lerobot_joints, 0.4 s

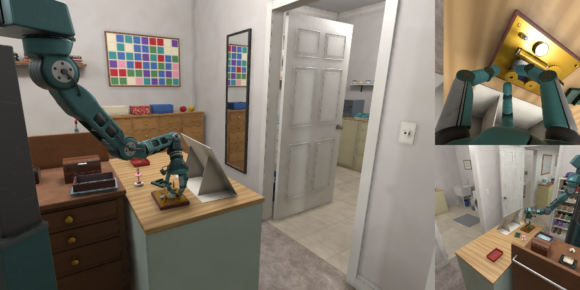R joints 10 32 63 -37 -111 -70, 504 -136 64, 1 0 -100, 63 78 0, 33, tips 0 -25 153, 22 13 153, -21 12 152. Torso joints 806. Base. Camera -422 -773 545, 88 42 -23, 43 -90 1
{"j1.pos": 9.8, "j2.pos": 31.9, "j3.pos": 62.7, "j4.pos": -37.3, "j5.pos": -111.5, "j6.pos": -69.8, "grip.pos": 23, "thumb_x.pos": 0.0, "thumb_y.pos": -24.9, "thumb_z.pos": 152.6, "index_x.pos": 22.1, "index_y.pos": 12.8, "index_z.pos": 152.7, "middle_x.pos": -21.4, "middle_y.pos": 12.3, "middle_z.pos": 152.3, "t1.pos": 805.8, "forward.pos": 0.0, "left.pos": 0.0, "turn_left.pos": 0.0}

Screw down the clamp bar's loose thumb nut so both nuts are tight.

{"j1.pos": 10.1, "j2.pos": 34.6, "j3.pos": 57.3, "j4.pos": -36.9, "j5.pos": -109.3, "j6.pos": -68.5, "grip.pos": 23, "thumb_x.pos": 0.0, "thumb_y.pos": -25.0, "thumb_z.pos": 152.6, "index_x.pos": 22.9, "index_y.pos": 13.3, "index_z.pos": 152.7, "middle_x.pos": -22.1, "middle_y.pos": 12.9, "middle_z.pos": 152.2, "t1.pos": 805.8, "forward.pos": 0.0, "left.pos": 0.0, "turn_left.pos": 0.0}
